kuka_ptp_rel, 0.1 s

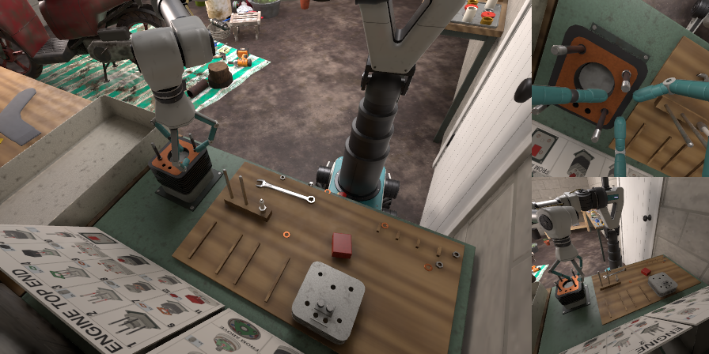R joints 77 83 -76 125 84 -93 -37, 444 -444 119, -1 -7 -100, 20 98 -7, 36, tips 0 -25 167, 21 12 168, -21 12 167. Torso joints 317. Base. Camera 846 -63 662, -57 -25 -78, -32 94 -7

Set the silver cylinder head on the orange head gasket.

PTP_REL {A1 -0.01, A2 -0.08, A3 0.13, A4 -0.12, A5 0.04, A6 -0.12, A7 -0.05}
GRIP(35.8)
